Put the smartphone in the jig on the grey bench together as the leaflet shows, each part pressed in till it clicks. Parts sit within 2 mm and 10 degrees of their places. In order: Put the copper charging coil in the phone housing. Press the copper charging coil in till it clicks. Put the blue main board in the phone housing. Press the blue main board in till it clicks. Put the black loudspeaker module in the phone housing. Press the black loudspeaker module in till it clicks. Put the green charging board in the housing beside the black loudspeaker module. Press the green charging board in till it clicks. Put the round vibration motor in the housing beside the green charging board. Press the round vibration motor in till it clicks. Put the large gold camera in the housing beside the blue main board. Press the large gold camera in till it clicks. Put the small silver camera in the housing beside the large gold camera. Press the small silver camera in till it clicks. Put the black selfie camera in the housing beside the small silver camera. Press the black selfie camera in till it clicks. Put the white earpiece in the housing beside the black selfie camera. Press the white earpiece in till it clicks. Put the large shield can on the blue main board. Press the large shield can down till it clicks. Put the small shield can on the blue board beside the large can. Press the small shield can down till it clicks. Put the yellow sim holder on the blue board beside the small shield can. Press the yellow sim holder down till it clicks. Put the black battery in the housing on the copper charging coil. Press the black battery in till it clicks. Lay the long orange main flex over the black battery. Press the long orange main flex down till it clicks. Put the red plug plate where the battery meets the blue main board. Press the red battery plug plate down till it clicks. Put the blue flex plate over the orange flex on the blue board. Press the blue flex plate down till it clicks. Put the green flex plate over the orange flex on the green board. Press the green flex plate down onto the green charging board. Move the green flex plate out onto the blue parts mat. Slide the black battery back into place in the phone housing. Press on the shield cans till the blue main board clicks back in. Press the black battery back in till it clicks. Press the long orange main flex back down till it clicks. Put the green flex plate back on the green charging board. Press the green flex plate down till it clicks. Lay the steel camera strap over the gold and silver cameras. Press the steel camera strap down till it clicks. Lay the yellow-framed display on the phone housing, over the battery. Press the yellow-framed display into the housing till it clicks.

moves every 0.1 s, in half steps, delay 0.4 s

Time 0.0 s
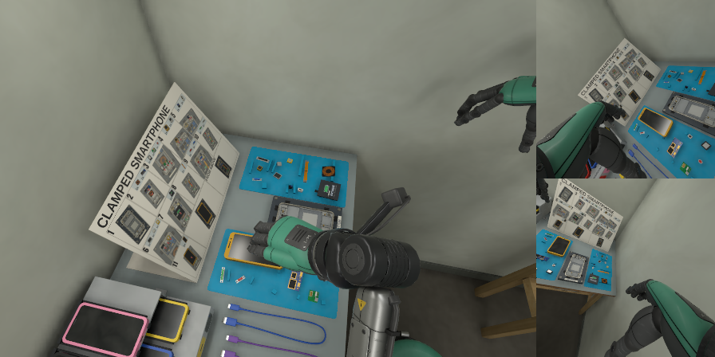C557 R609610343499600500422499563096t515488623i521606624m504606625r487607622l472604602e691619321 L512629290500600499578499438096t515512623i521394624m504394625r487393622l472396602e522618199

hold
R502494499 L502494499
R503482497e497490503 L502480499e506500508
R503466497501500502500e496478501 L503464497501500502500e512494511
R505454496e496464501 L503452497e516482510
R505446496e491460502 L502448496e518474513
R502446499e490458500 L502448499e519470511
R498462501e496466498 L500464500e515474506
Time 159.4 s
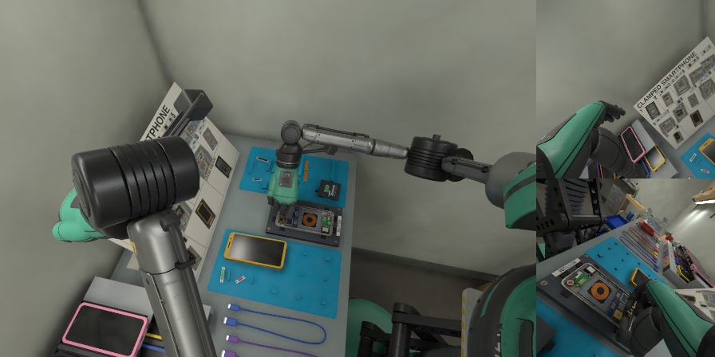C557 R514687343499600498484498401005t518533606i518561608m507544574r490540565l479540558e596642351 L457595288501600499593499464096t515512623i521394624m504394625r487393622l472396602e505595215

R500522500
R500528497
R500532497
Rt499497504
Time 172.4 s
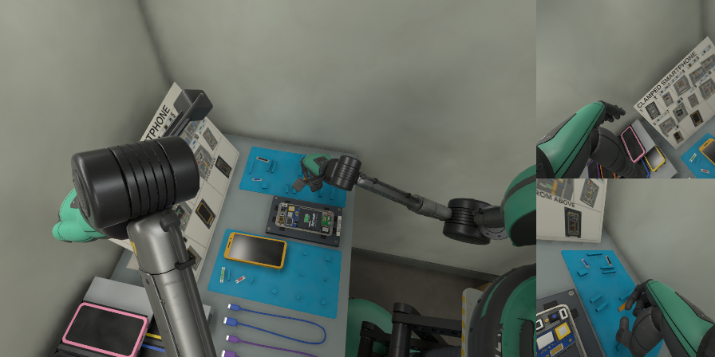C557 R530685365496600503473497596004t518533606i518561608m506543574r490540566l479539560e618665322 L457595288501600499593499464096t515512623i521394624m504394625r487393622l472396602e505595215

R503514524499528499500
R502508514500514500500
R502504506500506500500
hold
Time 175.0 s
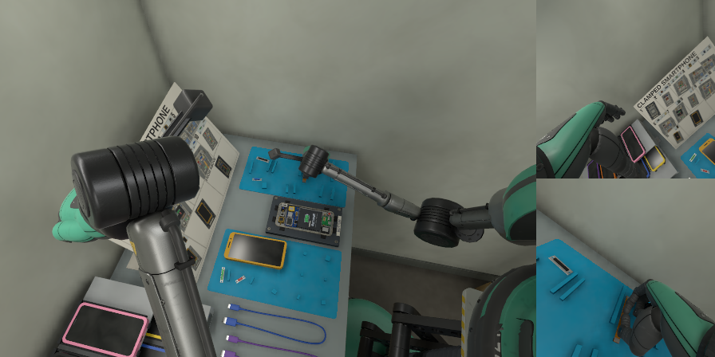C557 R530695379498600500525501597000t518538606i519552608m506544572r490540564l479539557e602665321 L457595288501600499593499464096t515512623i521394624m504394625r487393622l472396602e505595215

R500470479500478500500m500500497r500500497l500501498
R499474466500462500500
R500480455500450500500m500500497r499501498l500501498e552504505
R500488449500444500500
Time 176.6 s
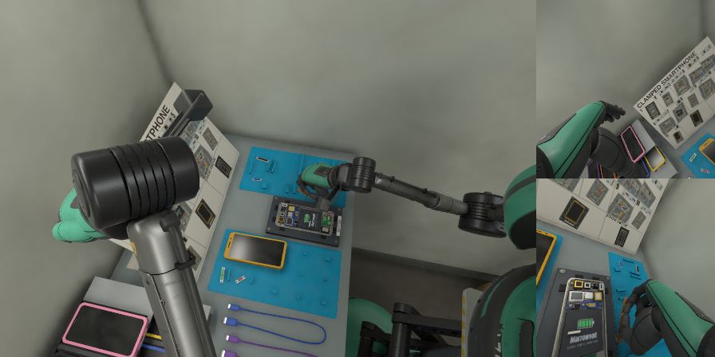C557 R530684350498600500426499568000t518538606i520552608m507545563r490542556l478542551e630662326 L457595288501600499593499464096t515512623i521394624m504394625r487393622l472396602e505595215

R501508486500484500500
R500504494
hold
hold
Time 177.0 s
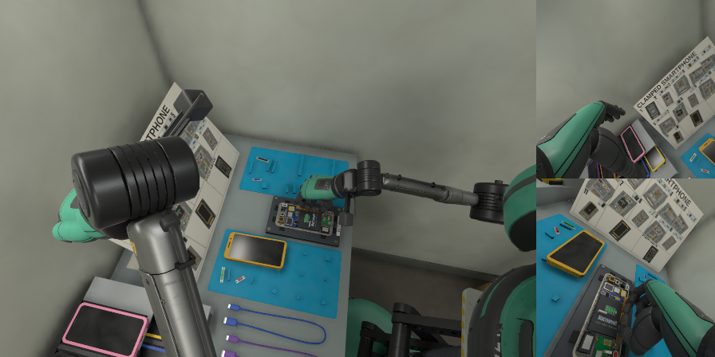C557 R529686341498600499407499537000t518538606i520552608m507545563r490542556l478542551e636659330 L457595288501600499593499464096t515512623i521394624m504394625r487393622l472396602e505595215

hold
hold
R500506500499498501500
R500512500
R501512501
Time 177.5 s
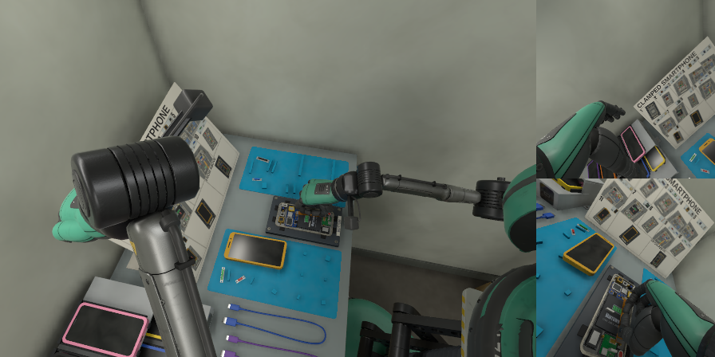C557 R529688339498600499405499530000t518538606i520552608m507545563r490542556l478542551e637658331 L457595288501600499593499464096t515512623i521394624m504394625r487393622l472396602e505595215

R501508501t501505498i501495497
R500504500t500502499i500498499
Rt500499500i500501500
Rt500498500i500502500
Rt500497500i500502500
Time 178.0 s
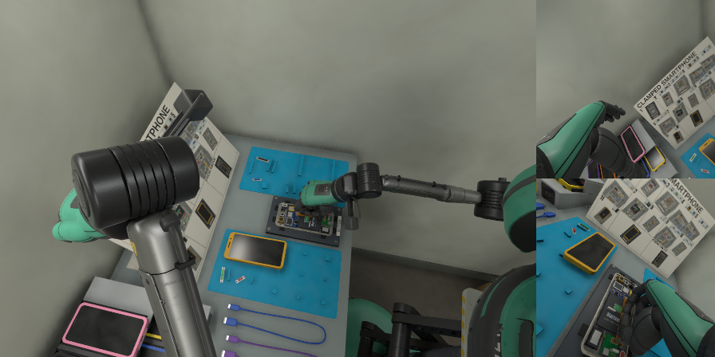C557 R529689339498600498404498529000t518539606i520552608m507545563r490542556l478542551e638658331 L457595288501600499593499464096t515512623i521394624m504394625r487393622l472396602e505595215

Rt500497500i500503500
Rt500497500i499503500
Rt500499500
Rt500501500i500502500m500500501
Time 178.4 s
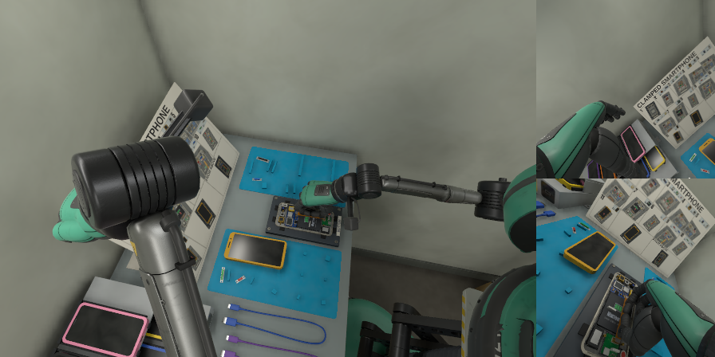C557 R529690339498600498404498529000t518538606i520553608m507545563r490542556l478542551e638658331 L457595288501600499593499464096t515512623i521394624m504394625r487393622l472396602e505595215

R500492500i500502500m500499505r500498503l500500503
R501486501m500499506r500498506l501498505
R502484509i499501500m500500506r500498505l501497505
R503486513t500500501m500500506l500498504
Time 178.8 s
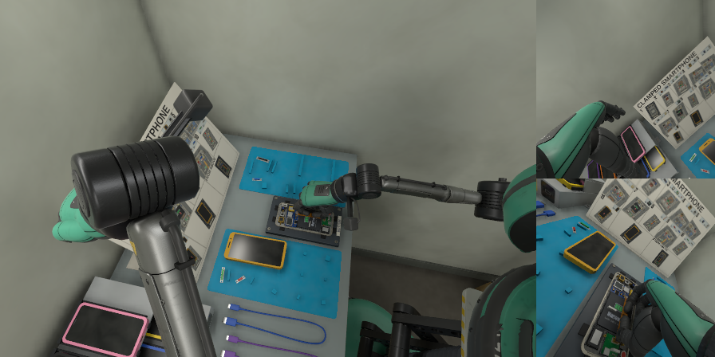C557 R529690339498600498404498529001t518534606i519556608m507545563r490542556l478542551e638658331 L457595288501600499593499464096t515512623i521394624m504394625r487393622l472396602e505595215

R502490509m500500505r500500502l500500503
Rm500500502r500500502l500500502
Rm500500502r500500502l500500502
Rr500500502
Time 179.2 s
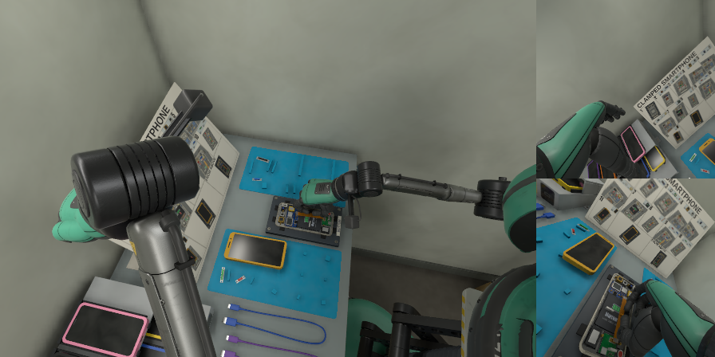C557 R530688340498600498404498529000t518536606i519558608m507544569r490540561l479540555e638657332 L457595288501600499593499464096t515512623i521394624m504394625r487393622l472396602e505595215

R500502500500498500500t500497500i500503500r500500502l501500501
R498508504500492500500t500492500i499508499
R498514507500486500500t499488501i499511500
R498512507500486500500i499509500
R498508504500490500500t499495500
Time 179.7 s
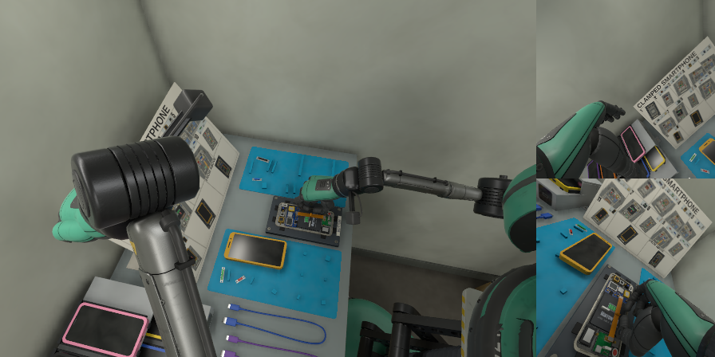C557 R530687341498600498404498529000t518536607i518559608m507543574r490540564l478539559e638657332 L457595288501600499593499464096t515512623i521394624m504394625r487393622l472396602e505595215

Rt500498499
hold
R501504499
R501510499
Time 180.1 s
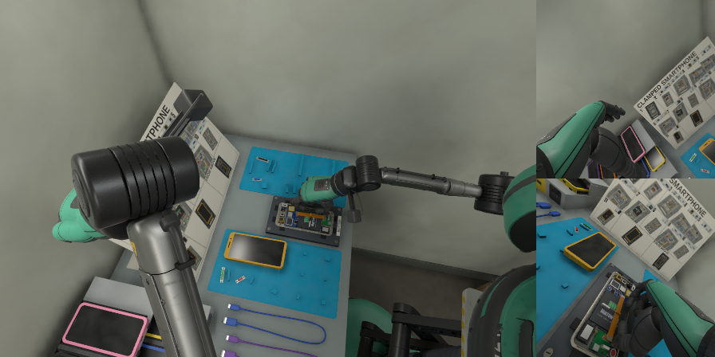C557 R529689342498600498402498522016t517525607i517569608m507543574r490540566l479539560e638656334 L457595288501600499593499464096t515512623i521394624m504394625r487393622l472396602e505595215

R500508497
R499504496
R499502493
hold
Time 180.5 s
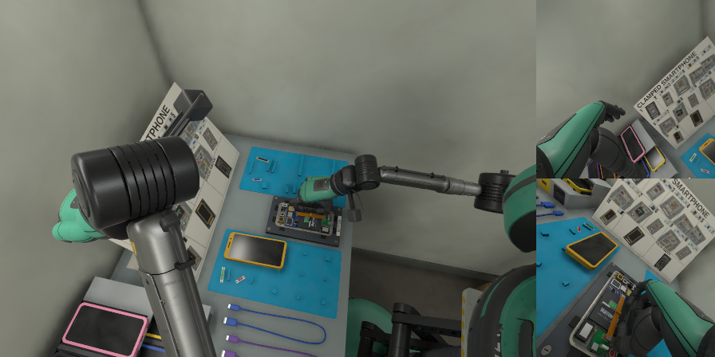C557 R529690342498600498402498520019t517523606i517571608m507543574r490540566l479539560e638655335 L457595288501600499593499464096t515512623i521394624m504394625r487393622l472396602e505595215

hold
hold
R501502501
R502500506t500503500i500497500
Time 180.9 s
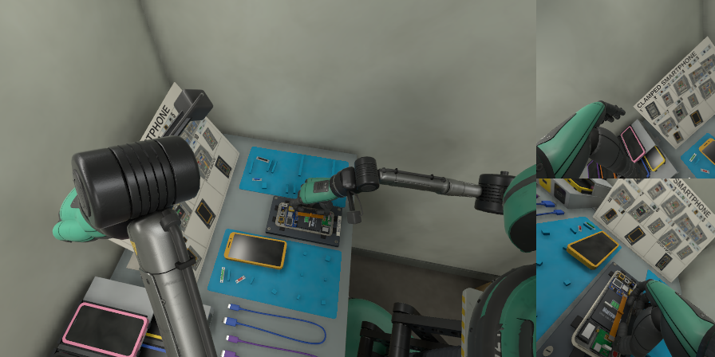C557 R529691341498600498402498520019t517523606i517570607m507543574r490540566l479539560e638656334 L457595288501600499593499464096t515512623i521394624m504394625r487393622l472396602e505595215

R502498509t501508500i501492500
R501494507t500508500i500496500
R501488504t500502499i500498499m500500499r500500499l500500499
R500484503t500503498i500497498m500500497r500500497l500500497
Rt500499500i500496500m499500500r500500501l500499500
